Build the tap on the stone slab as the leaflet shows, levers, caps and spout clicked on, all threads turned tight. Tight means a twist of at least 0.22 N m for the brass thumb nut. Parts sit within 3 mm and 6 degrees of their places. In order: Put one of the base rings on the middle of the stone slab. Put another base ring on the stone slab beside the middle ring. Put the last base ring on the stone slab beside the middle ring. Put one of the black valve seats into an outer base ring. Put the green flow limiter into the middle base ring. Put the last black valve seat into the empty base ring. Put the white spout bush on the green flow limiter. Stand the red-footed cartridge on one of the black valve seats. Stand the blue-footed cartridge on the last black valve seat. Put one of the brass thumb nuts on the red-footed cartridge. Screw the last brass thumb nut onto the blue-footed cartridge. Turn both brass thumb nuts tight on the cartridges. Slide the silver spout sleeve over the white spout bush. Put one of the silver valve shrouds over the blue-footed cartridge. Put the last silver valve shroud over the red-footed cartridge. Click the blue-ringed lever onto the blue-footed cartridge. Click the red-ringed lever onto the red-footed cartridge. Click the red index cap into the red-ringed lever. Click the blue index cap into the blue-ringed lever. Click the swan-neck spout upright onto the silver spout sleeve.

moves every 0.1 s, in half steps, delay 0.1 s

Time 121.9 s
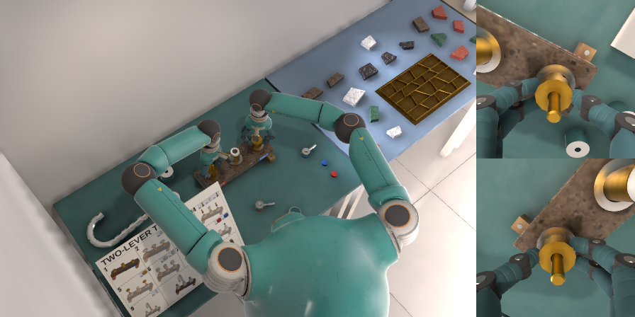C558 R525861492500600499401500511031t500476645i512523646m488525646e591794459 L484861462500600500452500412031t500524645i512475646m488476646e441780406

Rt500517495i500487497m500485496 Lt500483494i500514496m500513496
Rt500506499i500496499m500495499 Lt500494499i500505499m500505499
R501500503500498500500t500499500i500501500m500501500 L503500502500498500500t500501500i500499500m500499500
Rt500498500i500502500m500502500 Lt500502500i500498500m500498500
R502500501500496500500i500502500m500502500 L502500501500496500500i500497500m500497500
R500500500500492500500 L500500500500492500500
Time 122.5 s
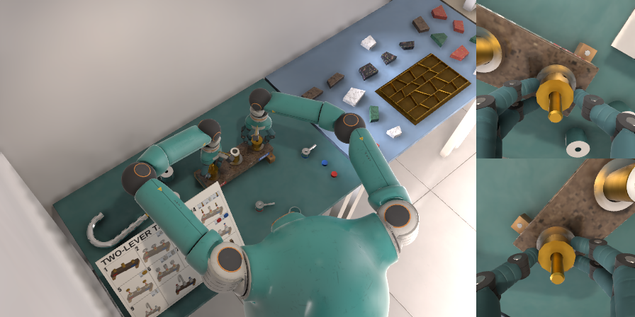C558 R525861492500600499401500510036t500473645i512525647m488527646e591794459 L484861462499600500453500412036t500528645i512474647m488475646e442780406

R500500500500480500500 L501500498500480500500
R500500500500446500500 L501500498500446500500
R499500502500412500500m500499500 L500500500500410500500
R499500502500396500500t500500499 L502500501500394500500t500500499
